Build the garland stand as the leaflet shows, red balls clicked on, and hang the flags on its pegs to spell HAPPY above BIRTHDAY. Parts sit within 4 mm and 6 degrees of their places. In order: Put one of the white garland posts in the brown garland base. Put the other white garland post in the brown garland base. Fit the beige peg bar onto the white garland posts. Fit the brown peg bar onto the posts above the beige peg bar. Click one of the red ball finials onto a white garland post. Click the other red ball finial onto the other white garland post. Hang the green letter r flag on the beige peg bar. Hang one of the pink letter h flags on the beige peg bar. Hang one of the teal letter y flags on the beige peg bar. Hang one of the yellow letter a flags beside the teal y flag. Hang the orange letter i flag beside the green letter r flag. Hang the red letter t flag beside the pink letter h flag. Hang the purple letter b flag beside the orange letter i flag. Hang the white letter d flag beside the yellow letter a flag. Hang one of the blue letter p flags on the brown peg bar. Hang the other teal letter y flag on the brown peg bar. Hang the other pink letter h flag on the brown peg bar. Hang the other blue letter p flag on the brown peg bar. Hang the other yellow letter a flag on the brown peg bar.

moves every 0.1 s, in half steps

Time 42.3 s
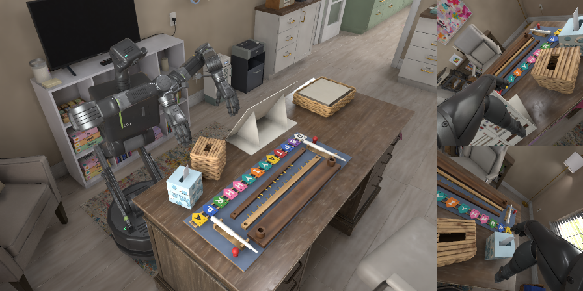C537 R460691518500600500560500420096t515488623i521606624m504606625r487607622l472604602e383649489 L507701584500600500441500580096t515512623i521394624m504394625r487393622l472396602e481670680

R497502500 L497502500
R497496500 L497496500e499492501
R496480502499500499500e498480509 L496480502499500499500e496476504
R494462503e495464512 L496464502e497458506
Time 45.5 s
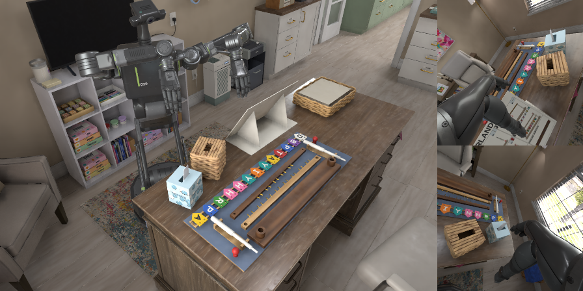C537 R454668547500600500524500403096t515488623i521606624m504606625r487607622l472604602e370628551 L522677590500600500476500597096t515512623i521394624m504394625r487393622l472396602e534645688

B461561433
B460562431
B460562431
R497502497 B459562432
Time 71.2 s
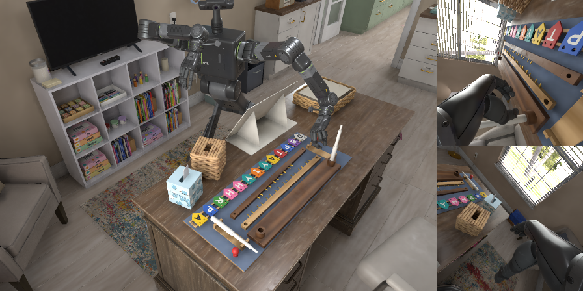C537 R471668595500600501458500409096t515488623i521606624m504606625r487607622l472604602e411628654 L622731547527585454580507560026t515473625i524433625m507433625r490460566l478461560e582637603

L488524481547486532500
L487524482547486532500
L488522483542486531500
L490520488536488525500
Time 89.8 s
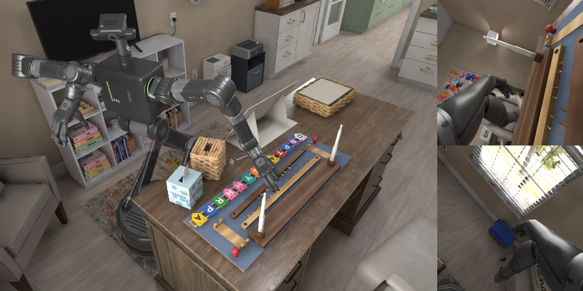C537 R366668489500600500457500410096t515488623i521606624m504606625r487607622l472604602e306628549 L558734482556577469494541591036t515479624i524428625m507428625r490460566l479461560e500639512

L537518540509462544500e489484498
L537518540509464544500
L538518538509464544500
L538518538510462542500
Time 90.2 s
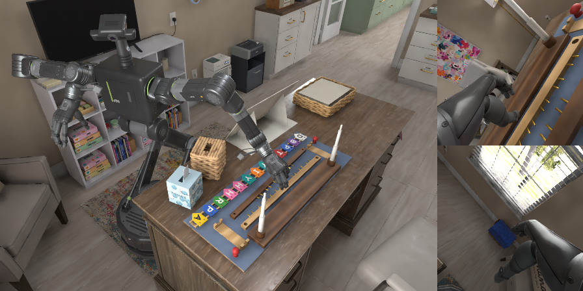C537 R366668489500600500457500410096t515488623i521606624m504606625r487607622l472604602e306628549 L564737490537591484463530588036t515479624i524428625m507428625r490460566l479461560e500637513

L536520538509464541500e509498511
L534520537507466539500e512508508
L531516531507470534500e510514504
L525512526507476525500e506514500
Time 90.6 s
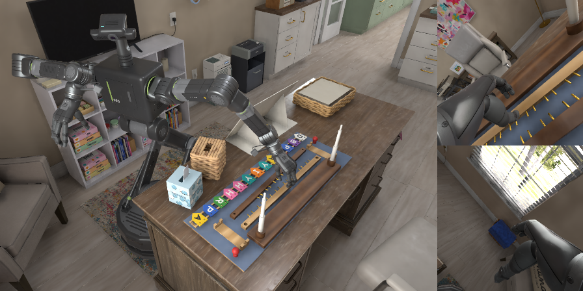C537 R366668489500600500457500410096t515488623i521606624m504606625r487607622l472604602e306628549 L571742498512599497437510577036t515479624i524428625m507428625r490460566l479461560e503639515

L518510519504482520500e504514498
L513508515504484517500
L507506510503490511500
L502502504
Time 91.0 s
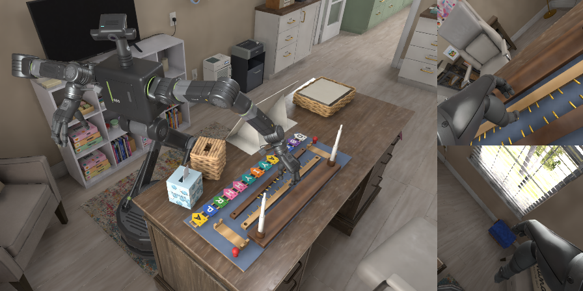C537 R366668489500600500457500410096t515488623i521606624m504606625r487607622l472604602e306628549 L574743501500600501428499570036t515479624i524428625m507428625r490460566l479461560e504642515

hold
hold
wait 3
L496502499
hold
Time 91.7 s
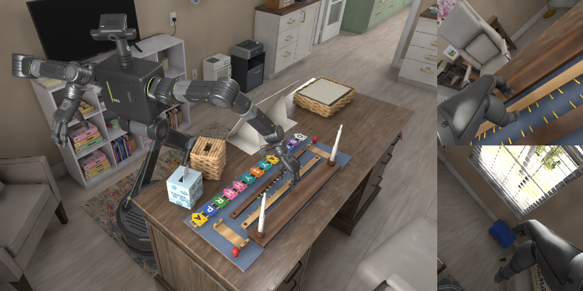C537 R366668489500600500457500410096t515488623i521606624m504606625r487607622l472604602e306628549 L574743501500600501428499570036t515479624i524428625m507428625r490460566l479461560e504642515

hold
hold
L496516502497500500500
L493530505
L493536507
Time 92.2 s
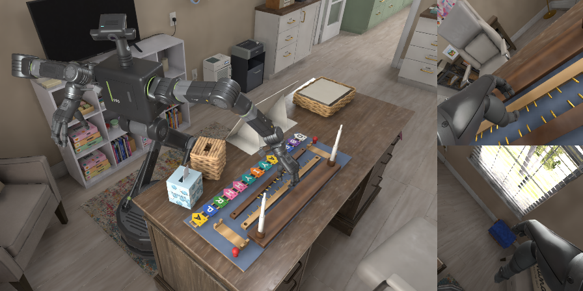C537 R366668489500600500457500410096t515488623i521606624m504606625r487607622l472604602e306628549 L574746501500600500428500570036t515479624i524428625m507428625r490460566l479461560e506644516

L495530506
L493524505
L494516503
L493510505
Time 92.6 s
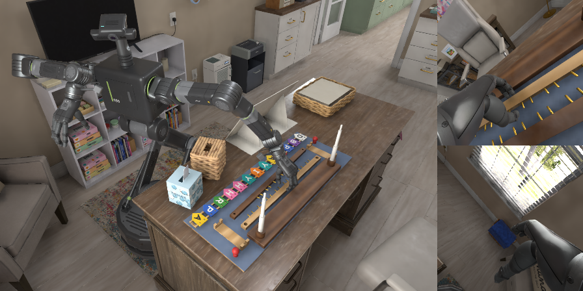C537 R366668489500600500457500410096t515488623i521606624m504606625r487607622l472604602e306628549 L573751502500600499428500570036t515479624i524428625m507428625r490460566l479461560e507646517

L492506506
L490508507
L490512507
L492516506i499501500
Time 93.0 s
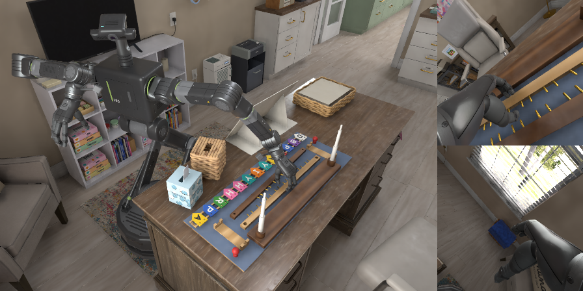C537 R366668489500600500457500410096t515488623i521606624m504606625r487607622l472604602e306628549 L572752503500600499428501570038t515479624i524427625m507426625r490460566l479461560e507646517

L492520506
hold
hold
hold
Lt501498500i500502500
